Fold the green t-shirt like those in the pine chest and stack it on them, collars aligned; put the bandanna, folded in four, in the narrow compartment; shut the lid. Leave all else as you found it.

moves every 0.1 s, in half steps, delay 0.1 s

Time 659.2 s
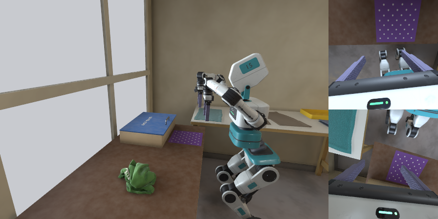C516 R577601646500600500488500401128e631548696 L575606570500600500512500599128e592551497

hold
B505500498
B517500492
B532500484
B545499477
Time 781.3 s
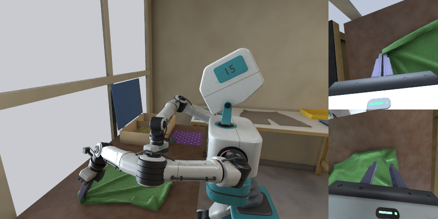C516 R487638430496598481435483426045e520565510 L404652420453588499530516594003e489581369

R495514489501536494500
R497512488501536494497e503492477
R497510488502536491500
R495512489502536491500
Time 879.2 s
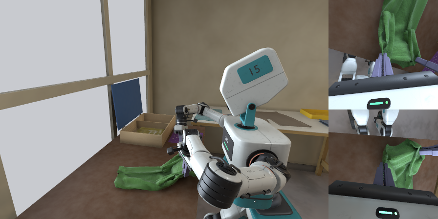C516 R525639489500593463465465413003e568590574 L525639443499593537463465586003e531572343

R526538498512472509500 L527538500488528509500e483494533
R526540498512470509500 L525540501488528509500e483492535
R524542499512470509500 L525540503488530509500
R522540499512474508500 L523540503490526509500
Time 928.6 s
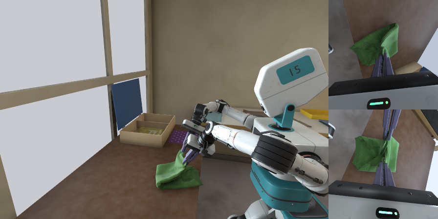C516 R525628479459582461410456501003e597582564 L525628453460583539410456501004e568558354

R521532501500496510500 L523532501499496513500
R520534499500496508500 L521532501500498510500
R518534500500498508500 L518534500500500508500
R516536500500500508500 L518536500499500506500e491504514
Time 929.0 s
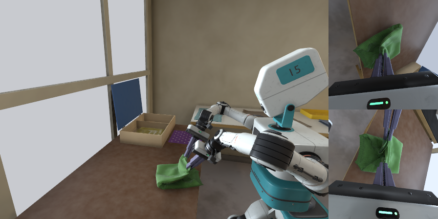C516 R530637479453579460414448499003e603587568 L530636453452578539415448499004e567558357

R515536503500502508500 L518536500499500506500e489506517
R515534503500500508500 L516536500500500508500e487514515
R515532501499500506500 L512534499500500508500
R508520500501500504500 L506520501
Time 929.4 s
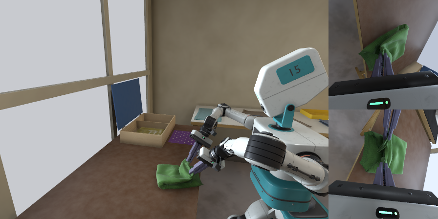C516 R533643479449576460417444499003e606590570 L534644454448576539417444499004e565560359

R502506500500500502500
hold
hold
hold
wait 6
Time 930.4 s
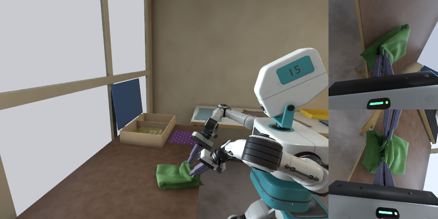C516 R534645479448576460418443499003e606592571 L534645454447576538418443499004e564561360

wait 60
R502500500
R508502500 L506502501
R513506503 L511504502
R515508503 L513506501
R515508503 L515510501
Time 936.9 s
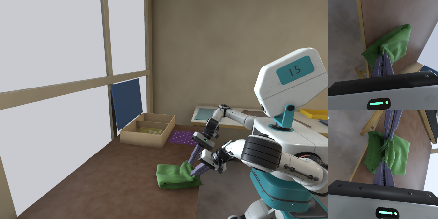C516 R536646479448575460418443499003e608592572 L535646454447576539418443499004e564562361

R515510501 L515512501
R513514501 L511514502
R511516502 L511516502
R511516502 L508516500
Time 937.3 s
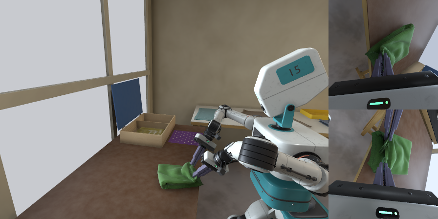C516 R539649480448575460418443499003e609594572 L538648454447576539418443499004e562563362

R506510501 L506510499
hold
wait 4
R498500500
hold
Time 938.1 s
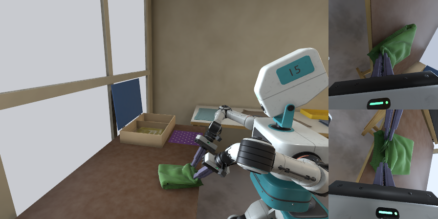C516 R540650480448576460418443499003e610595573 L539650454447576538418443499004e561565363

R498500500
hold
hold
R498500500500500502500 L489502498501500504500
R494502501499500504500 L481502498e500500500
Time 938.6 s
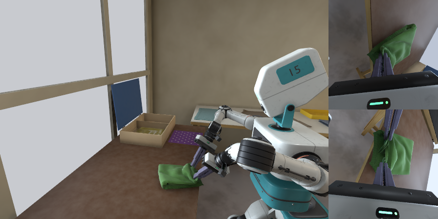C516 R539650480448575460418443499003e610595573 L539650454447575539418443499004e561565363

R494504499499500506500 L483502498499498504500
R496502501501500504510 L489502498499500504510
R498500500500500502506 L494502499501500504505
hold
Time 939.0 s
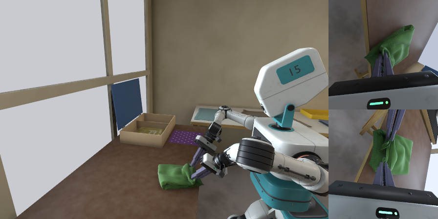C516 R539651480446574460420441499003e610595573 L536651454445574538420441499004e561565363

hold
hold
hold
R500500500500500500509 L500500500500500500509
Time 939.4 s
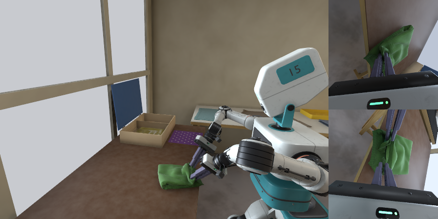C516 R538651480445574460420440499008e610595573 L536651454444573539420440499009e561565363

hold
hold
hold
hold
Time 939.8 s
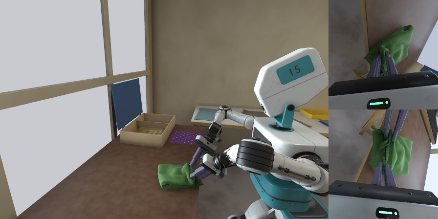C516 R538651480445574460420440499017e610595573 L536651454444573539420440499018e561565363

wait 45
R500500500500500500508 L500500500500500500508
hold
hold
hold
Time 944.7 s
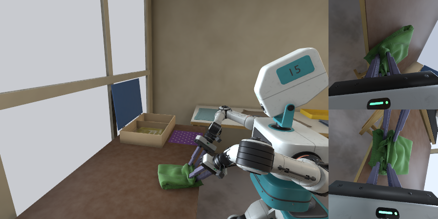C516 R538651480445574460420440499025e610595573 L536651454444573539420440499026e561565363

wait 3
R512490506 L513490493
R522478514500500500503 L524478486500500500503
R522472516 L521472485
R515474513502498500505 L513474487498502498505
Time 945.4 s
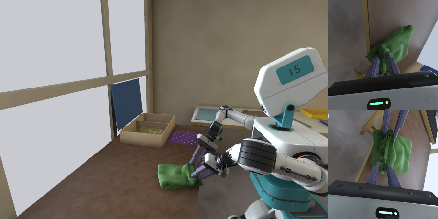C516 R541648481445574460420440499025e613595574 L538648452444573539420440499026e562564361

R509474510508486498500e513480503 L509474488491514496500
R505472511515474495503e502470500 L508472488485526495503
R500470510517470494500e490474494 L503470487483530496500
R496468509517468494503 L501468487482532494503
